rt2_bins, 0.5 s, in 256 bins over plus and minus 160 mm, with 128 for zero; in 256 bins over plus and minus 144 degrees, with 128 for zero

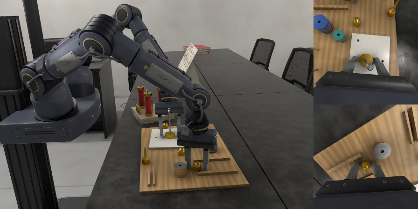R 566 -368 23, 0 0 -100, -94 34 0, 42. L 488 -139 36, -1 -43 -90, -100 4 0, 56. Base. Camera 481 -1149 483, -4 95 -31, 100 2 -6

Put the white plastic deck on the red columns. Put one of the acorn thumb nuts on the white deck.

0 128 127 128 128 128 128 189 128 128 128 128 128 128 158 128 128 128
